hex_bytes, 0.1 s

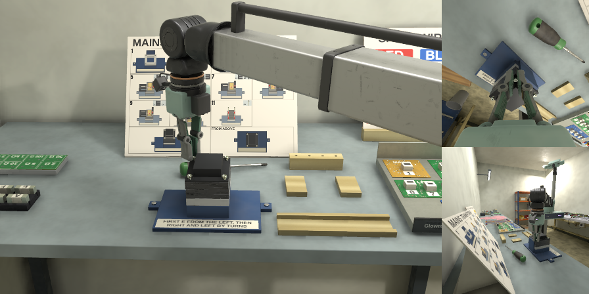R -67 401 869, 0 100 0, 73 0 69, 7. Base. Camera 505, -1 41 91, 100 2 0

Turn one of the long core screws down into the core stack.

7F38208007F3800AC5FFF800800800
